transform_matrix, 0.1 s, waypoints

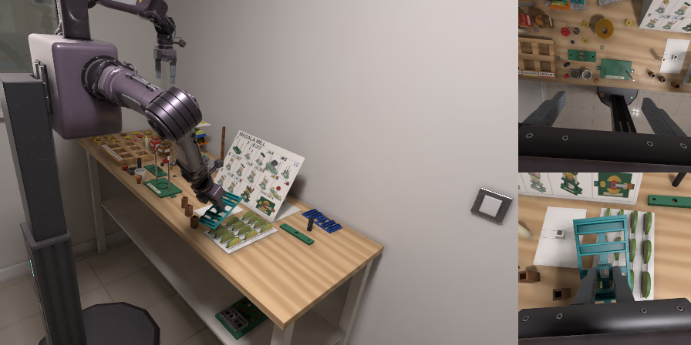R 372 -313 134, 58 8 -81, 19 -98 4, 23. L 443 199 494, 0 0 -100, 0 -100 0, 110. Base. Camera -267 -1113 721, 66 64 -40, 72 -68 10
right matrix: 0.794 0.190 0.577 0.372 0.177 -0.981 0.079 -0.313 0.581 0.039 -0.813 0.134; gripper: 0.023
left matrix: 1.000 0.000 -0.002 0.443 0.000 -1.000 0.000 0.199 -0.002 0.000 -1.000 0.494; gripper: 0.110
base: 0.000 0.000 0.000

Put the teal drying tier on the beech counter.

right matrix: 0.760 0.405 0.508 0.375 0.379 -0.911 0.160 -0.358 0.528 0.071 -0.846 0.129; gripper: 0.016
left matrix: 1.000 0.000 -0.001 0.444 0.000 -1.000 0.000 0.198 -0.001 0.000 -1.000 0.494
base: 0.000 0.000 0.001
